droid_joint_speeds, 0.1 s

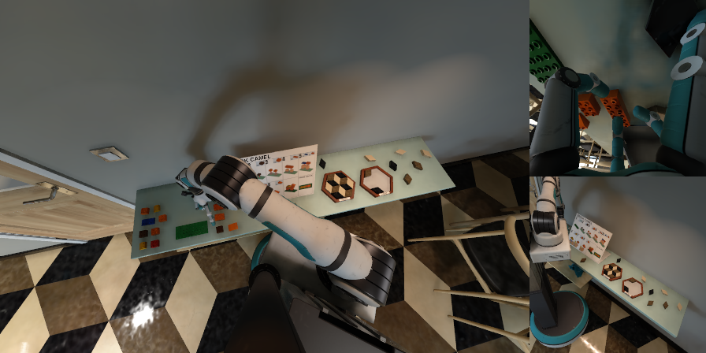R joints -83 69 73 2 52 115, 123 563 31, -6 -23 -97, 83 -55 8, 48, tips 0 -32 133, 114 -37 128, 19 26 133, -19 26 133, -113 -36 129. Torso joints 864. Base. Camera -5 216 936, 38 16 -91, 40 -92 0

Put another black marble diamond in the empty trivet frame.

[0.00, 0.00, 0.00, 0.00, 0.00, 0.00, 0.69, 0.000, 0.000, 0.000, 0.000, 0.000, 0.000, 0.000, 0.000, 0.000, 0.000, 0.000, 0.000, 0.000, 0.000, 0.000, 0.000, 0.000, 0.000, 0.00]
